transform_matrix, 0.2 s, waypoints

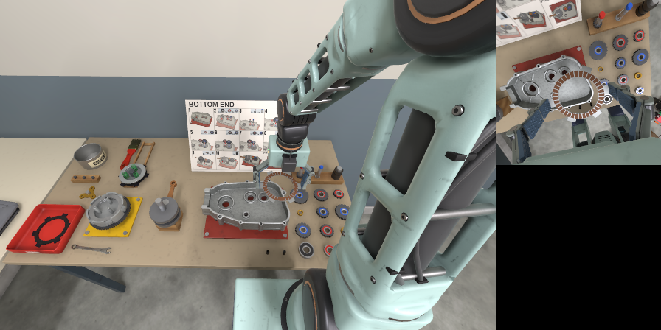R 371 44 202, 0 0 -100, 0 -100 0, 126. Base. Camera -4 136 753, 63 1 -77, 2 -100 0
matrix: 1.000 0.000 -0.003 0.371 0.000 -1.000 -0.001 0.044 -0.003 0.001 -1.000 0.202; gripper: 0.126
base: 0.000 0.000 0.000

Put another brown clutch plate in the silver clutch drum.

matrix: 1.000 -0.008 0.000 0.371 -0.008 -1.000 -0.002 0.044 0.000 0.002 -1.000 0.202; gripper: 0.118
base: 0.000 0.017 0.000
